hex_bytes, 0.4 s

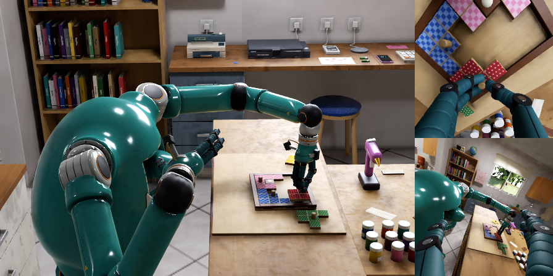R -53 569 1212, 9 7 99, 90 -42 -5, 126, tips 0 -75 146, 12 74 147, -12 74 147. L 288 907 1652, -4 100 -4, 69 6 72, 2, tips 0 10 145, 12 -7 147, -12 -10 147. Base. Camera 965, -1 41 91, 100 2 0

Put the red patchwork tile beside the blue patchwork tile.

8008008008008008000008008008008008008008008008007E6802867800800800FFF800800800800800800800800800800800800
